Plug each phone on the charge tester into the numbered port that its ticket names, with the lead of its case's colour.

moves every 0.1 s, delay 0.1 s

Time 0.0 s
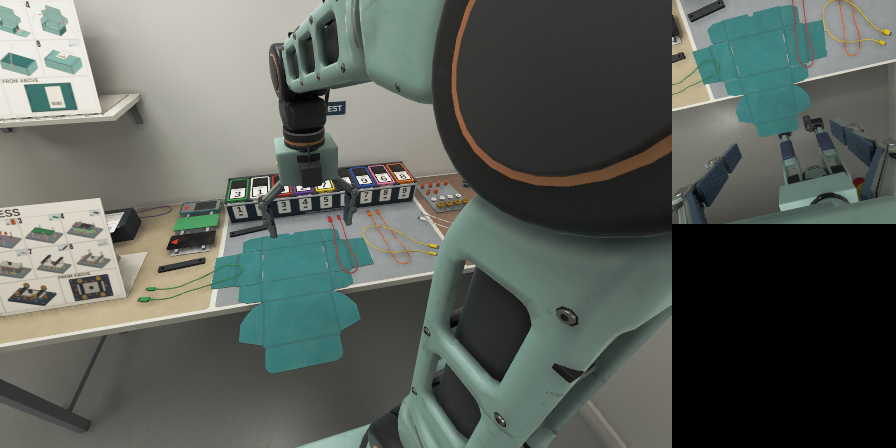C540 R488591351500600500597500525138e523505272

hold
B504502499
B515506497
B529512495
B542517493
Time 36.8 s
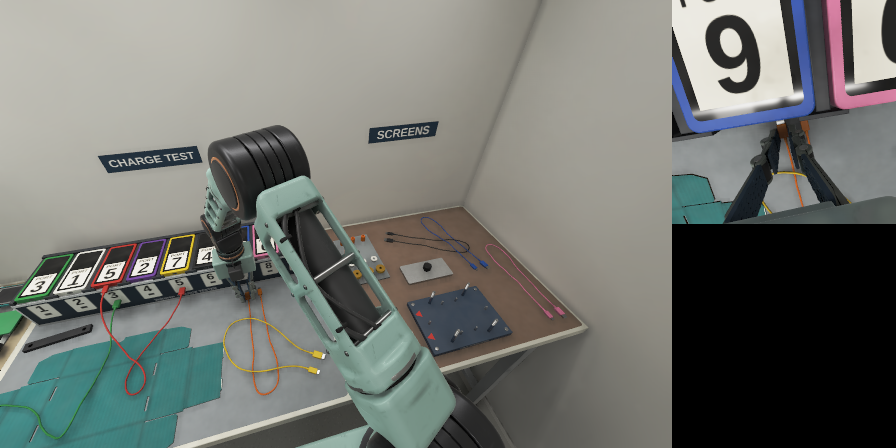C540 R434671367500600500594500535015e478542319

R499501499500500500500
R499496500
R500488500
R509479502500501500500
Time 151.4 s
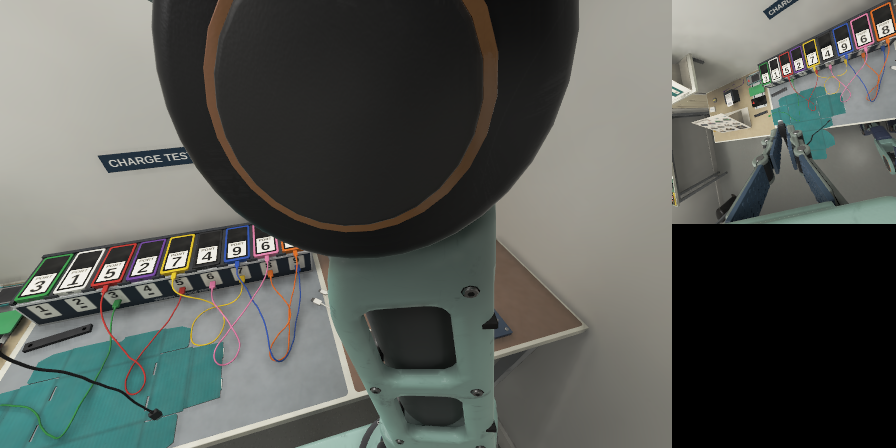C540 R406516300458590513588538528011e502509276

R505544502496500487500
R512556505496500486500
R521561508496500486500
R530564508496500486500
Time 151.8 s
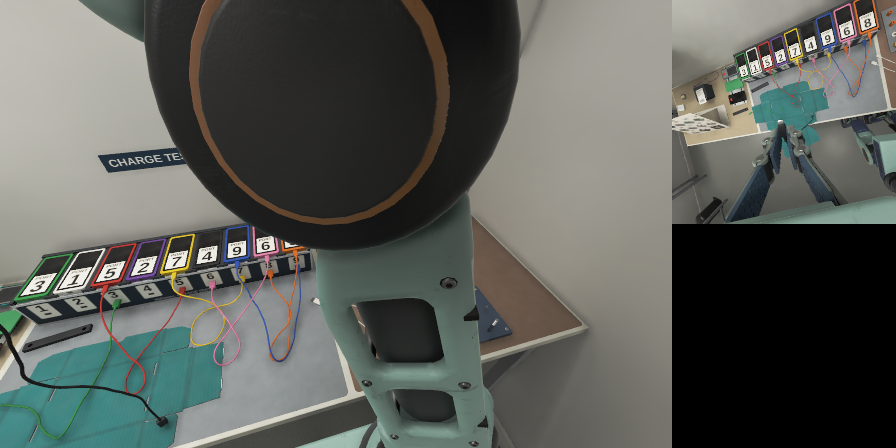C540 R408534301473596509593524527011e502509277

R532565510496500486500
R530566515496500486500
R526567520496500487500
R518568525497500492500
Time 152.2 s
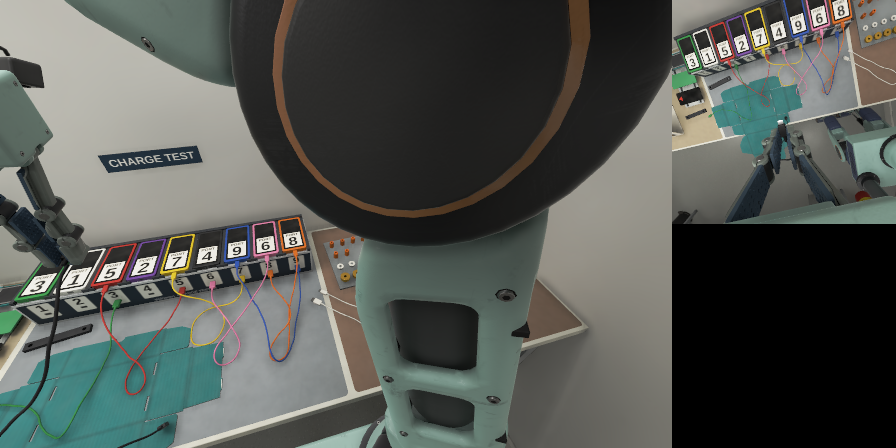C540 R421562306493600503596506526011e507507276

R512568530
R506565535
R500562539
R494560542e477513525
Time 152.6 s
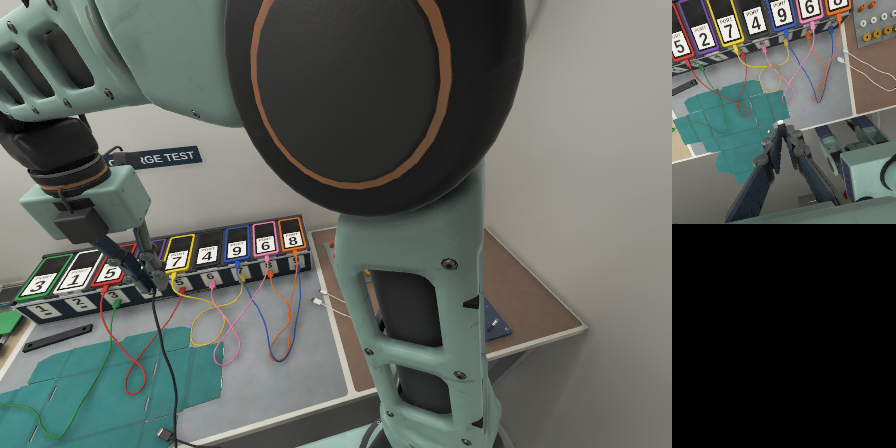C540 R426592319501600500597499526011e504509282

R489558543
R484554544
R480552546
R477550547
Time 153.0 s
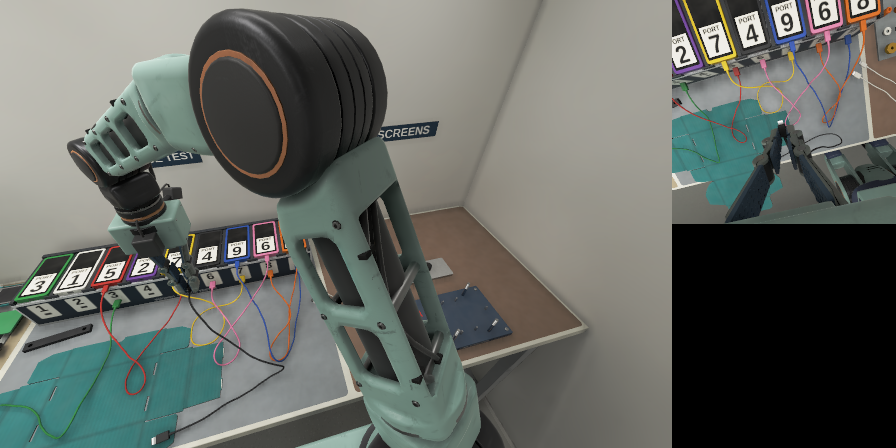C540 R422617337501600499597499526011e492517296

R476548547501500502500
R480541544
R484534539
R488522529
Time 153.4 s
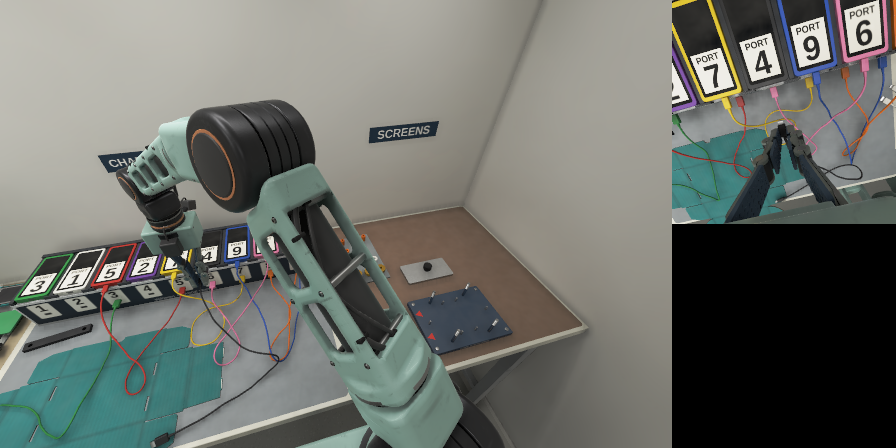C540 R414638357501600499597499526011e479534311

R492511518
R496503509
hold
hold
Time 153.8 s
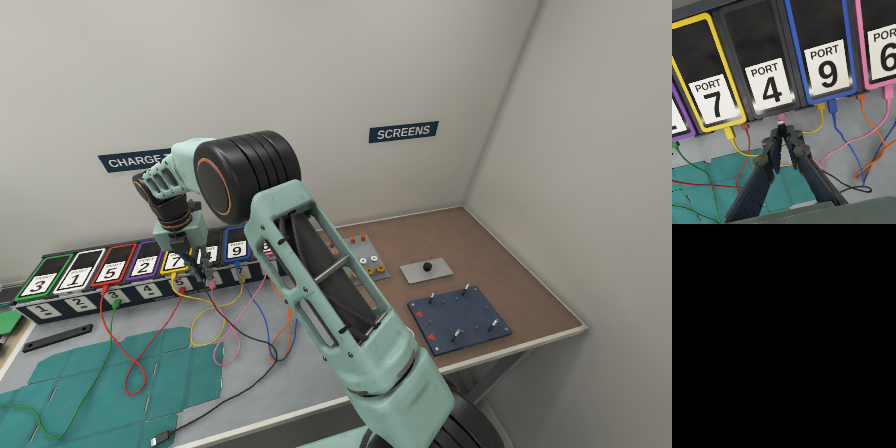C540 R410645366500600500597500526011e475542317

hold
hold
hold
R499500503
R498501507
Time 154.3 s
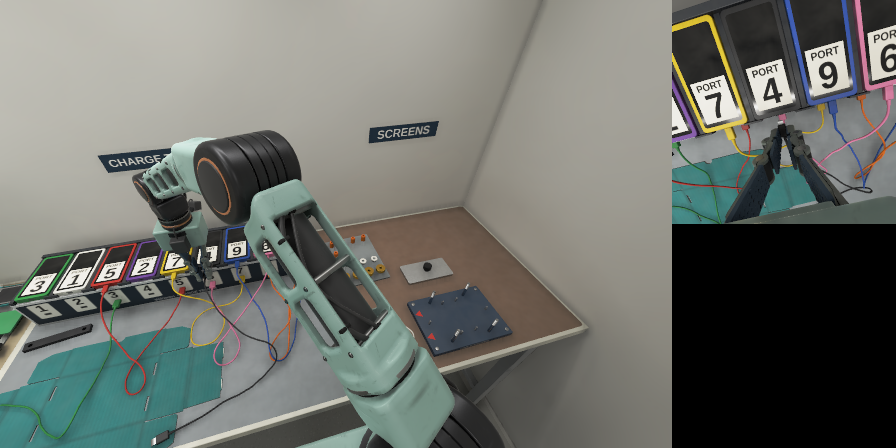C540 R410645366500600500597500526011e475542317

R498501509
R498501508
R498499508
R498499509
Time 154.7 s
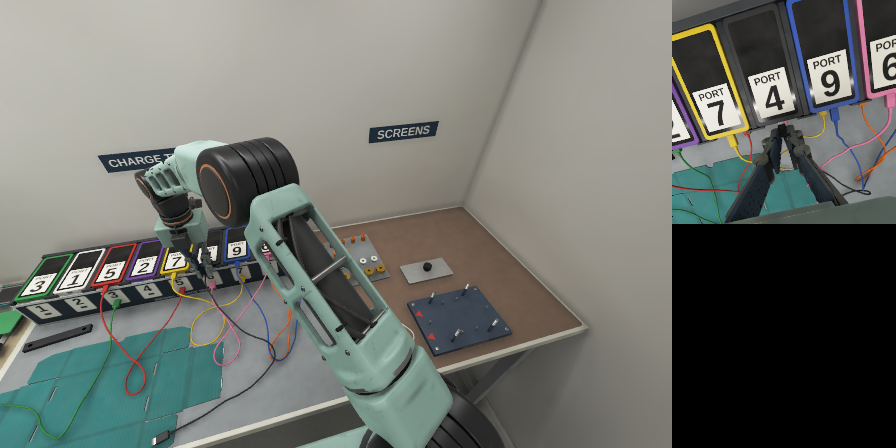C540 R409645369500600499597500526011e474545319

R497499511
R497499512
hold
hold
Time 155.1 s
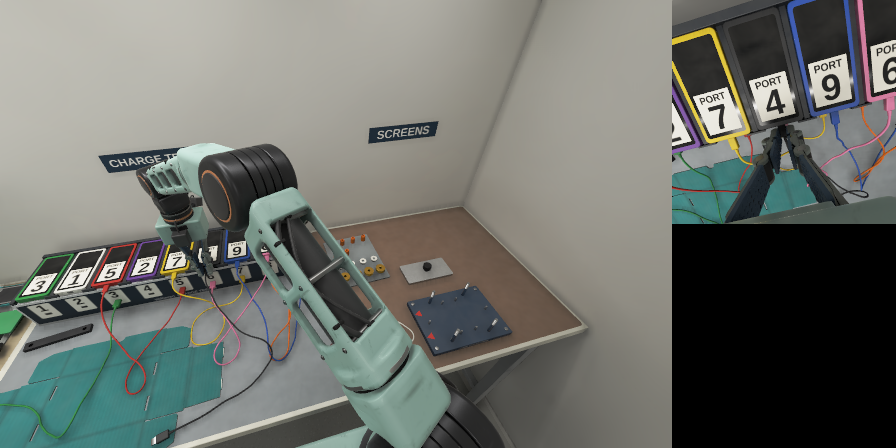C540 R409645371501600498597499526011e473547320

R498500504
R500500500502500501517
R500500499
hold
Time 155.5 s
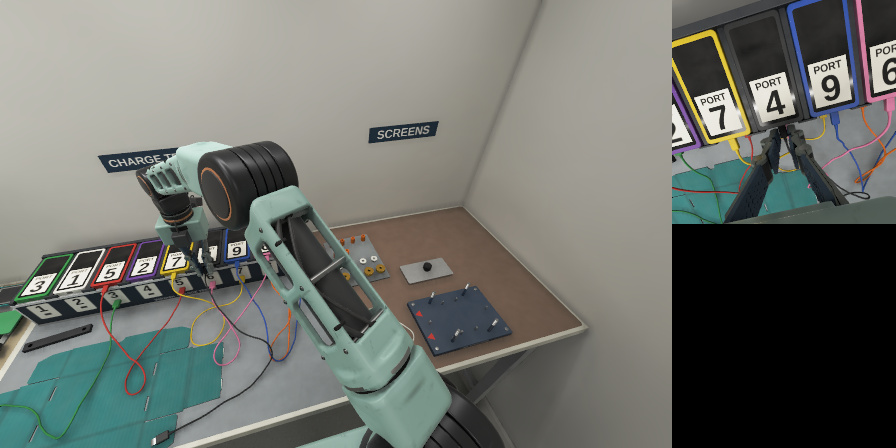C540 R409645370500600499597500525019e474546319

R500499499
R500498499
R501492500
R506486500500498500500
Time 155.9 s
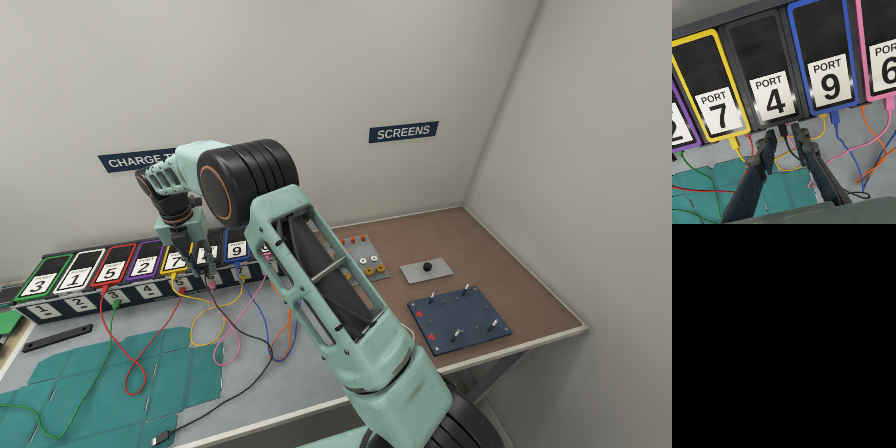C540 R409645370500600500597500526028e474545319

R521483498500493500500
R538484496500488500500
R551488495500484500500
R558495494500482500500
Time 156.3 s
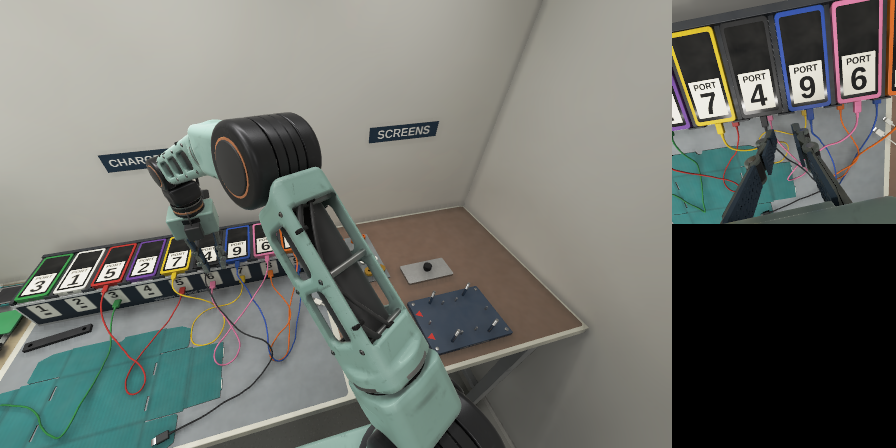C540 R421638369500600500593500538028e481537317

R561499493500481500500
R561499493500481499500
R562499494499481499500
R561500494499480499500
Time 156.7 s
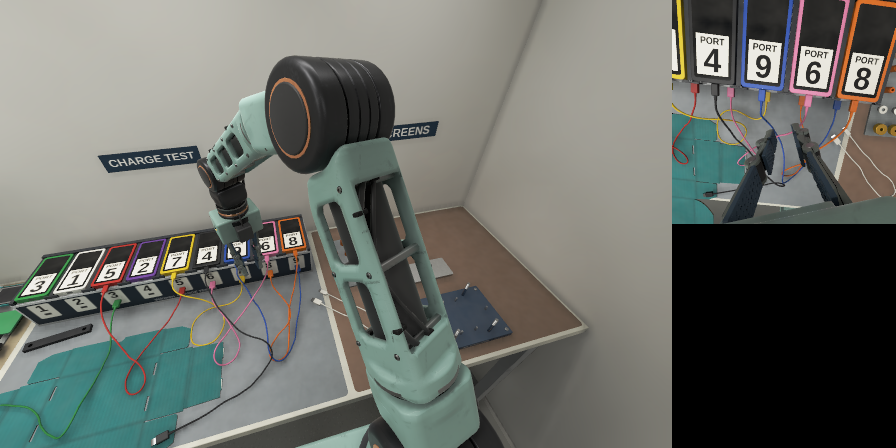C540 R447637366500600501578500563028e498523312

R561501494499481499500
R559502493500481499500
R556510494500482499500
R549519495499485499500
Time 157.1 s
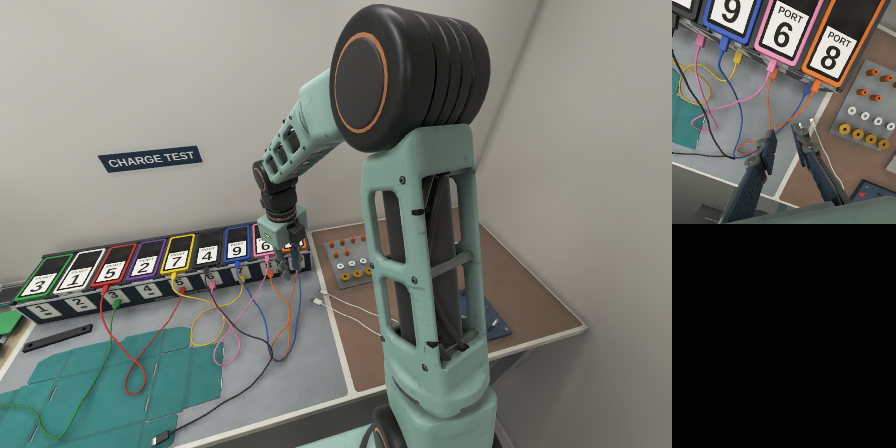C540 R474638364500600501557500582028e513516306

R532531497499490499500
R516539498500495500500
R505535499500498500500
R502523500
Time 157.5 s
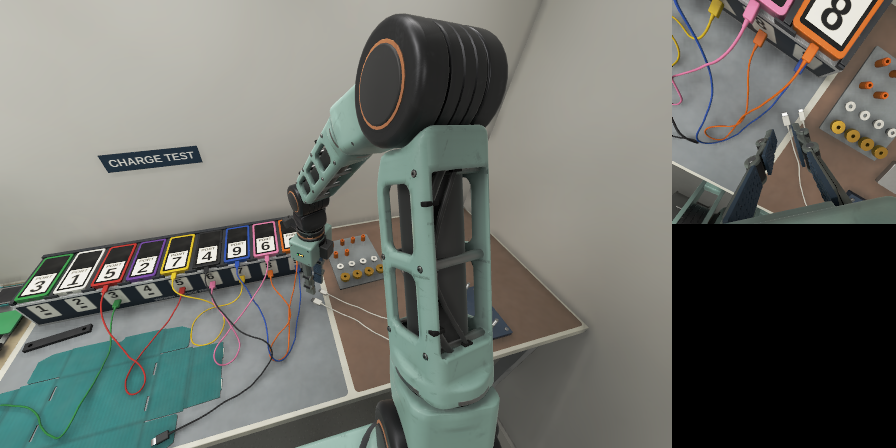C540 R486652362500600500546500589028e518517310

R500511500
hold
hold
hold
hold
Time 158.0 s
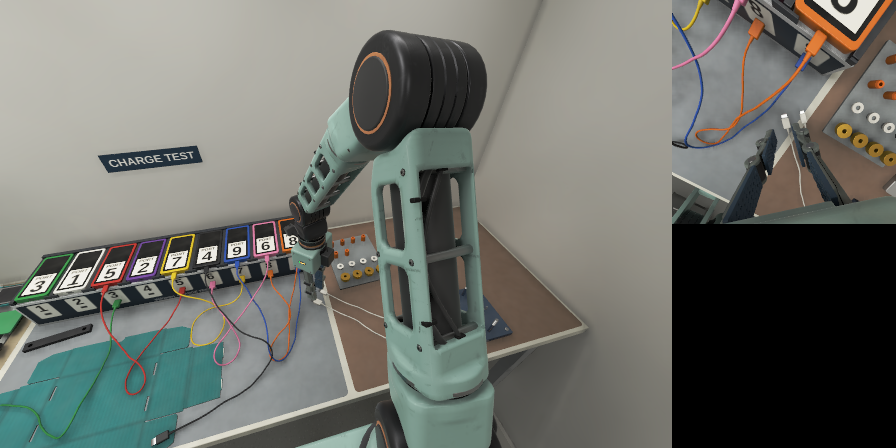C540 R486657362500600500545500589028e517520314

R501506500
R503515500500501500500
R505526500
R505532500500501500500
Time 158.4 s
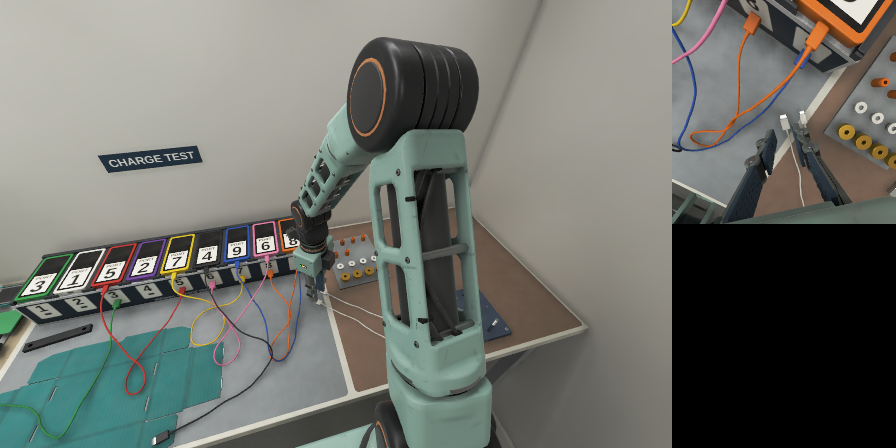C540 R487661362500600500546500589028e516521316

R503527500
R501518500
R500509500
R500503500501501500472
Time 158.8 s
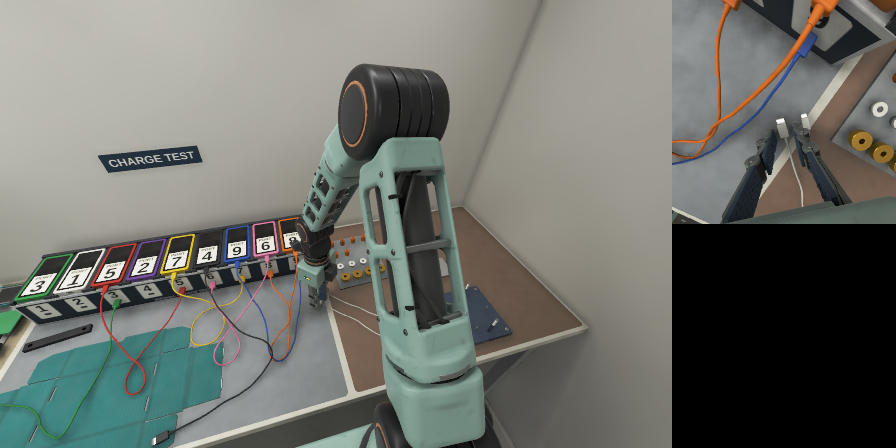C540 R488671362500600500547500588028e514527323

hold
hold
R501501501
hold
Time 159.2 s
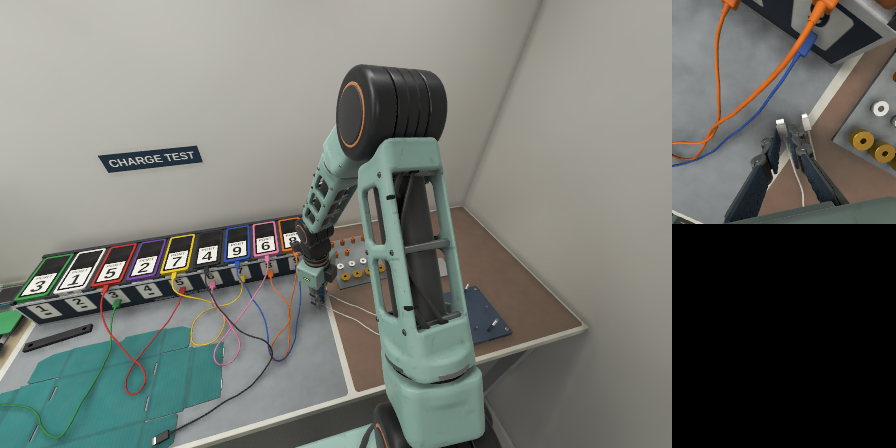C540 R488671362500600500547500588015e514527323

hold
hold
Re493500498
Re483499495
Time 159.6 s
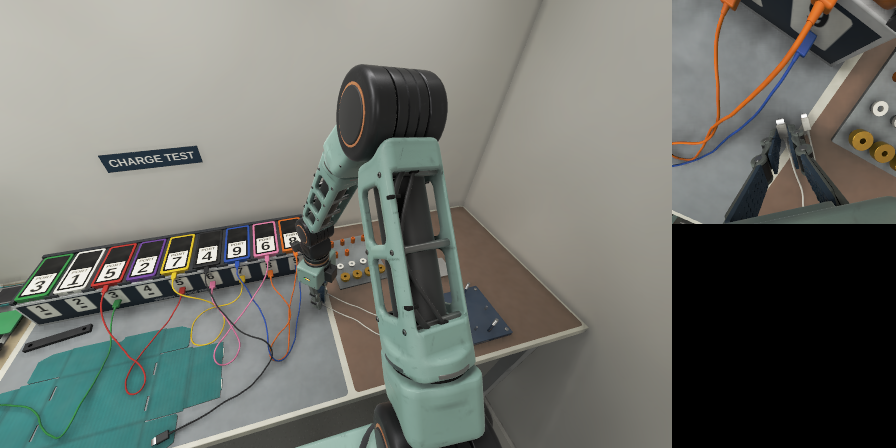C540 R488671362500600500547500588014e514527323

R501501500e477499493
R501501500500500499500e476500492
Re476501491
R501501500e476502491
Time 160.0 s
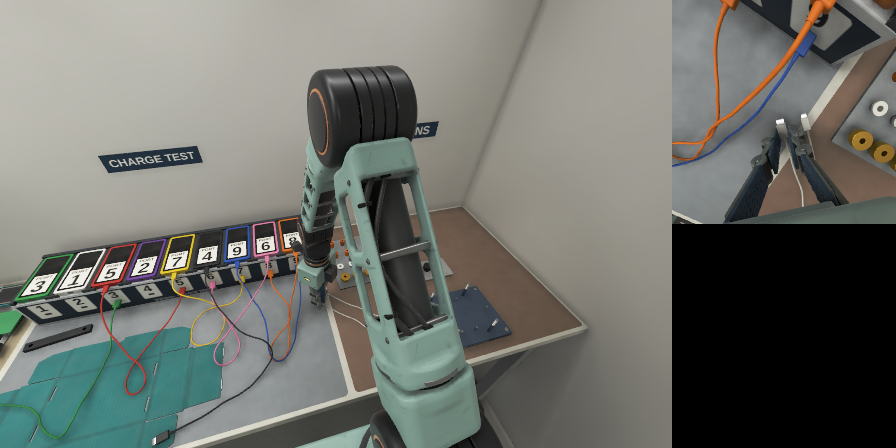C540 R488671362500600500547500588014e506527320

Re475503491
R501500500e477502491
R502494499e487498490
R503484498e498491487
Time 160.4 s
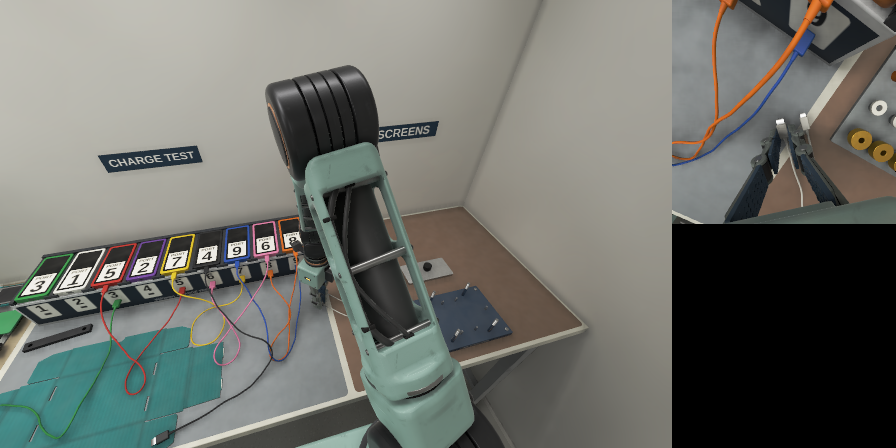C540 R488671362500600500547500588014e497527316

R504469497
R506458496
R508450496499501500500
R509445495499503500500
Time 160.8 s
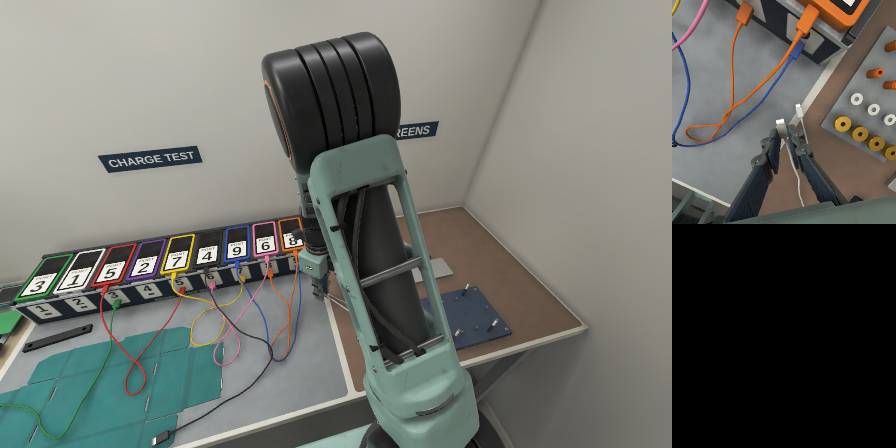C540 R490656361500600501547499588014e499520307

R509440495499506500500
R510437494500509499500
R510435494500510499500
R511434494499511500500
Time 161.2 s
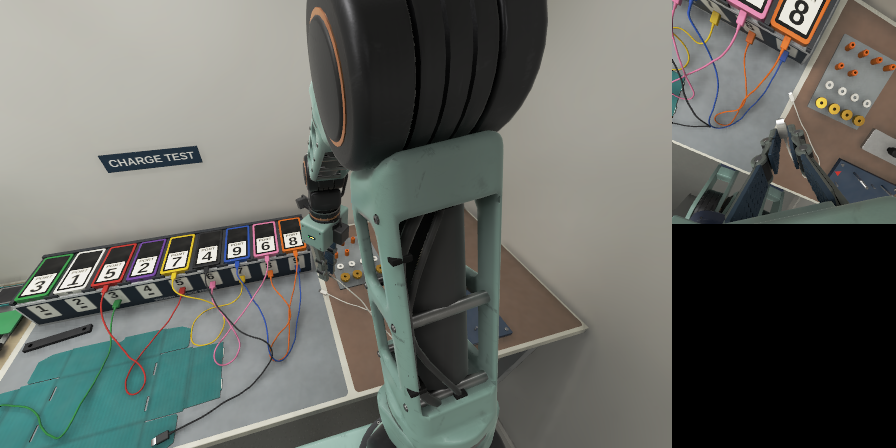C540 R495630359500600501556499583014e509510290

R511433494499511500500
R511434495499511499500
R511432495499511499500
R511433495499511500500
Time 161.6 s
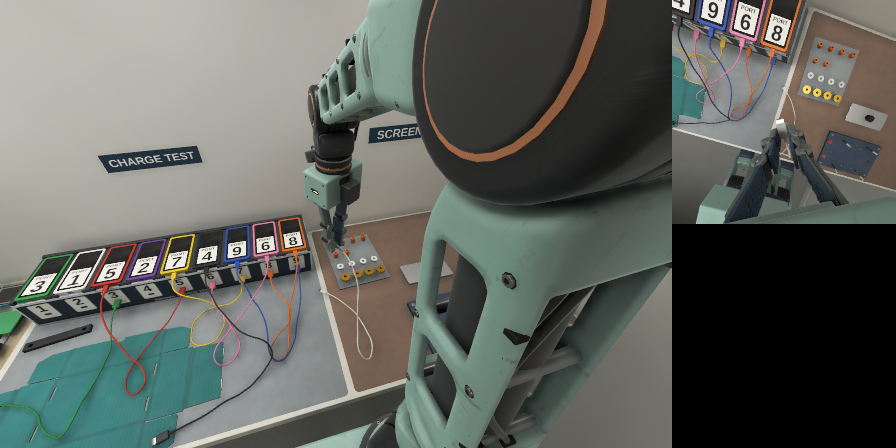C540 R499601356500600501569499572014e521505276

R510434495499511500500
R509434495499511499500
R507434496499511499500
R506434497501511500500
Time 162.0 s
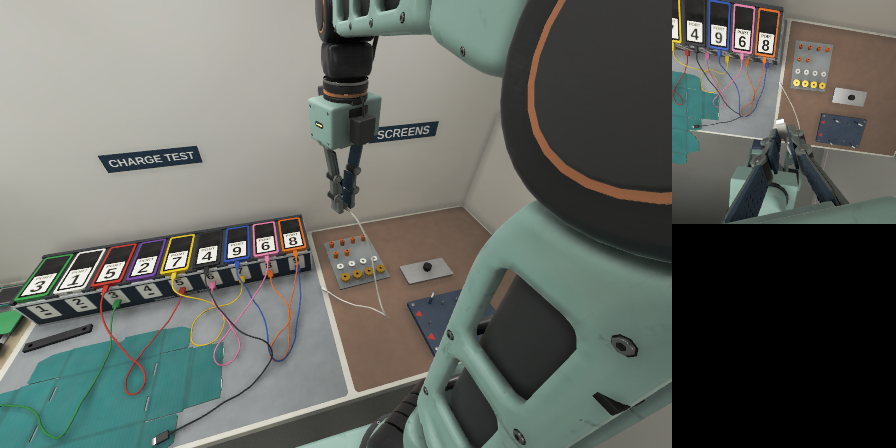C540 R504572353500600501580499560014e527504269

R504435496506510502500
R504435495511510503500
R503436495514511504500
R502436496514511505500
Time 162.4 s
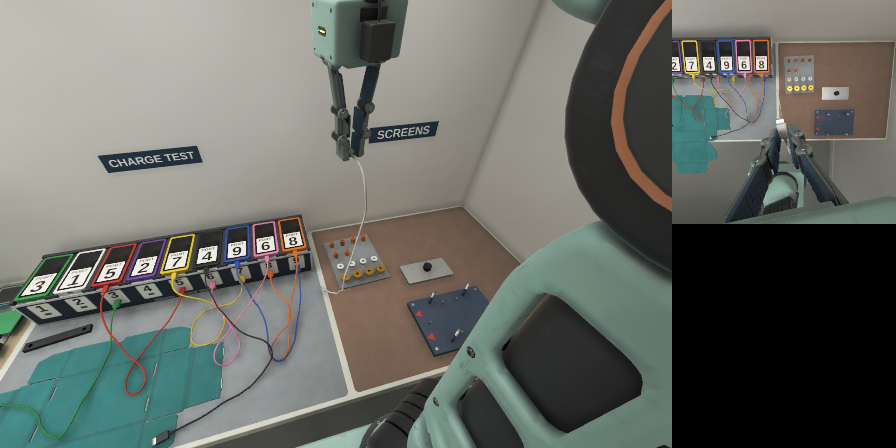C540 R506544351498599512588496547014e530504265

R501437496513510505500e509501493
R501438496513509505500e506501497
R501445496514508506500
R501453497513507506500
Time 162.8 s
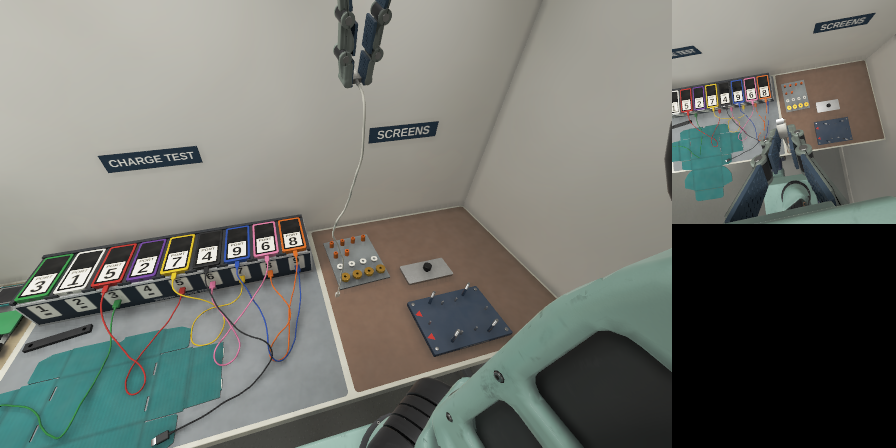C540 R507517349493594533594496532014e534505261

R501466498510505504500
R500481499506503502500
R500491500503502501500
hold
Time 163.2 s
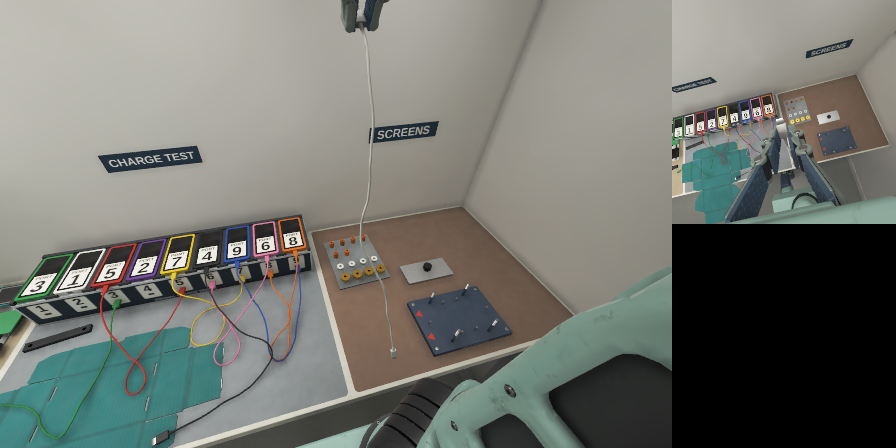C540 R508504348491589545597497525014e535505259

R499500501
hold
hold
hold
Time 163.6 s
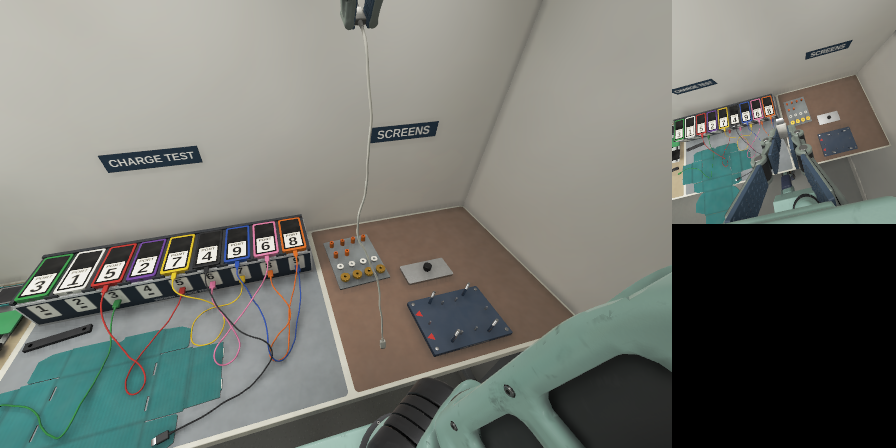C540 R507504348491589545597497525014e535505259

hold
B499502500
B498505500
B496509500
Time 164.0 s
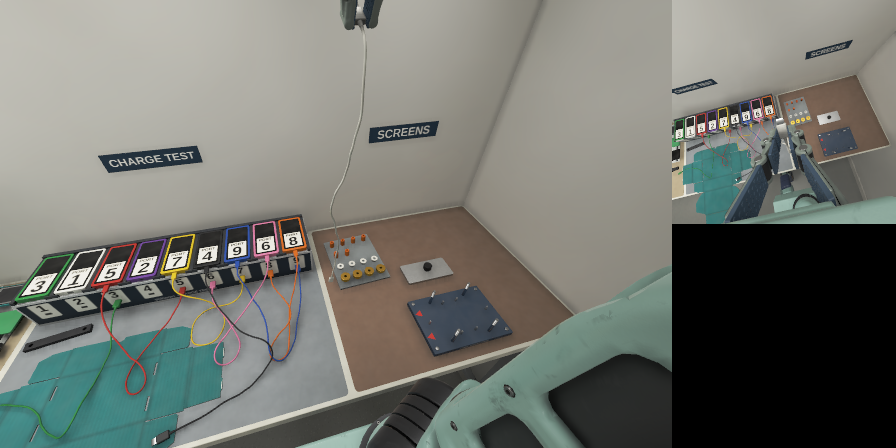C540 R507504348491589545597497525014e535505259

B494513500
B493517500
B491521501
B490524501
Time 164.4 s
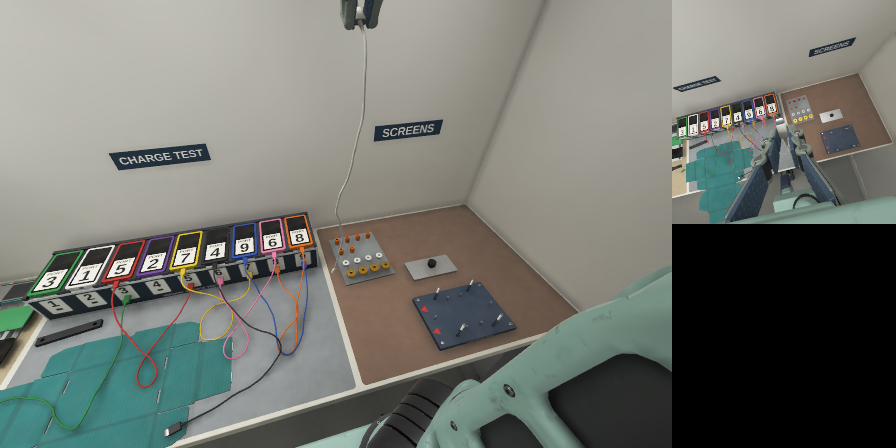C540 R507504348491589545597497525014e536505260

B488527500
B487529500
B486532500
B486534501
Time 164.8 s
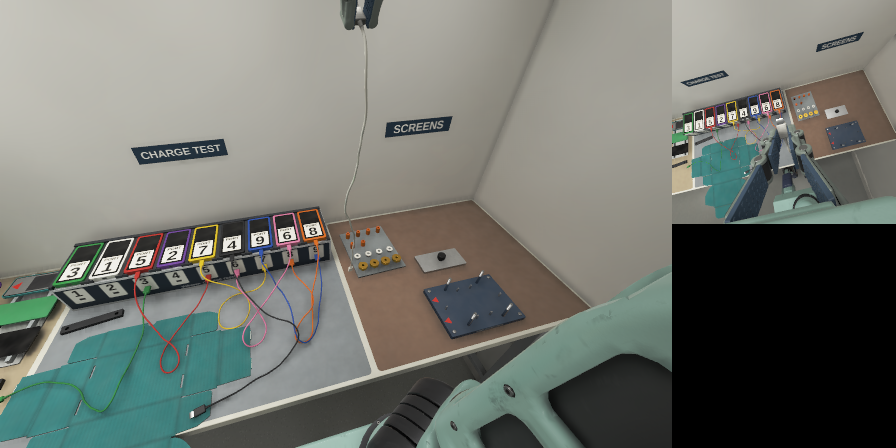C540 R507504348491589545597497525014e536505260

B485536501
B484537501
B483538500
B483538500
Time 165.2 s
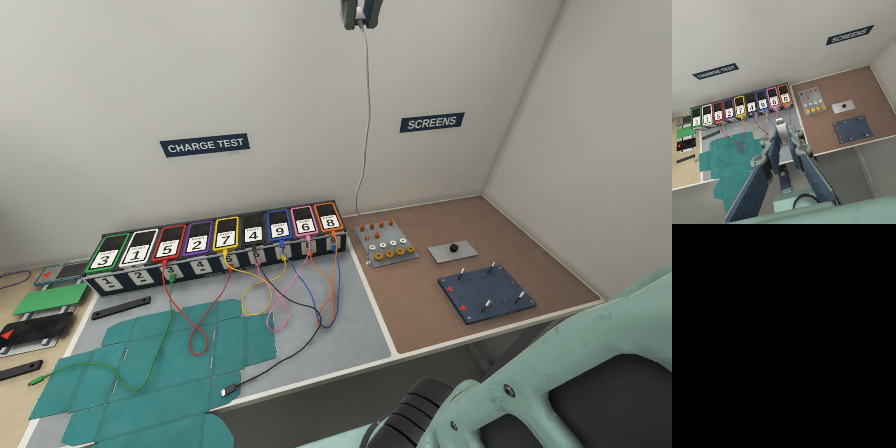C540 R507504348491589545597497525014e537505260

B484538501
B484538501
B484537500
B485535500
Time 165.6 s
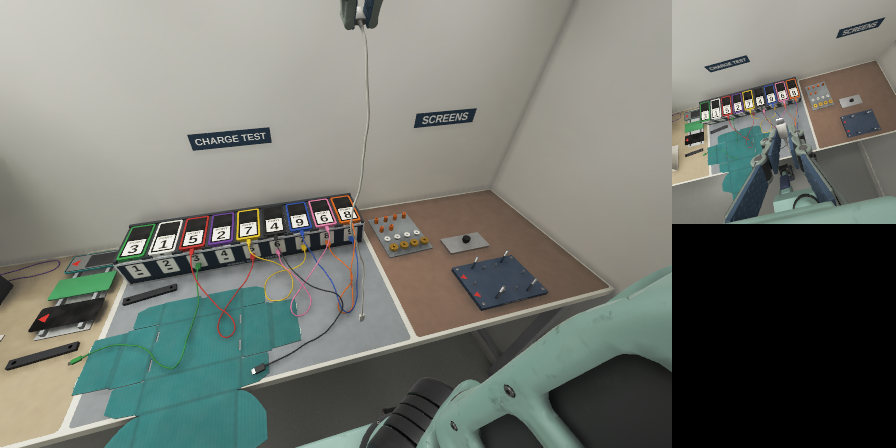C540 R507504348491589545597497525014e537505260

B485534501
B486531501
B487529500
R501500500 B489527500
